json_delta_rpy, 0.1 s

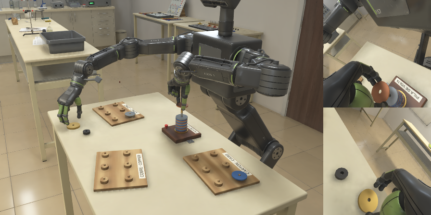R 680 -159 38, 0 -1 -100, 87 49 0, 55, tips 15 11 125, 23 82 126, 6 82 126, -10 40 66, -21 39 60. L 304 117 138, -2 -3 -100, 35 94 -3, 42, tips 15 -17 125, 23 -74 126, 6 -74 125, -10 -41 64, -21 -40 58. Base. Camera 907 1089 605, -43 -81 -39, -89 46 0

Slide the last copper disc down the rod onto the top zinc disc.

{"right": {"grip": 0.57}, "left": {"position": {"x": 0.4, "y": -0.9, "z": -2.8}, "grip": 0.40, "thumb": {"thumb_x": 1.1, "thumb_y": 0.0, "thumb_z": 0.3}}}
